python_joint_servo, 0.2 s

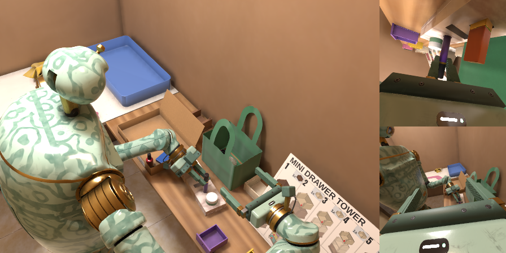R joints 32 64 -8 94 -63 110 -106, 401 -306 382, -11 99 -7, 99 11 0, 110. L joints 9 -4 -24 107 56 -75 -20, 442 -66 92, 40 -77 -50, 89 46 1, 17. Torso joints 347. Base. Camera -27 -767 1180, 36 62 -70, 88 -48 2
right.servo_j([0.552, 1.117, -0.139, 1.635, -1.100, 1.916, -1.853])
right.gripper.move(0.110)
left.servo_j([0.165, -0.073, -0.424, 1.865, 0.973, -1.303, -0.357])
left.gripper.move(0.017)
torso.move(0.347)
base.move(0.000, 0.000, 0.000)

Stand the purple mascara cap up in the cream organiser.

left.servo_j([0.160, -0.071, -0.425, 1.852, 0.971, -1.284, -0.374])
left.gripper.move(0.010)
